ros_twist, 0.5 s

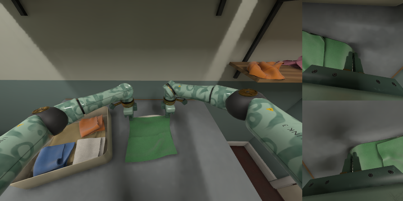R 592 -104 62, 2 -1 -100, -100 -6 -2, 4. L 567 125 65, 1 -1 -100, 99 12 1, 4. Base. Head 0 40. Camera 153 0 559, 77 0 -64, 0 -100 0

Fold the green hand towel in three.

right_twist: {linear: {x: -0.104, y: -0.006, z: 0.055}, angular: {x: 0.01, y: -0.01, z: 0.07}}
right_gripper: {position: 0.000}
left_twist: {linear: {x: -0.114, y: -0.007, z: 0.061}, angular: {x: 0.02, y: -0.02, z: 0.03}}
left_gripper: {position: 0.000}
cmd_vel: {linear: {x: 0.000, y: 0.000}, angular: {z: 0.000}}
head: {pan: 0.00, tilt: 0.00}
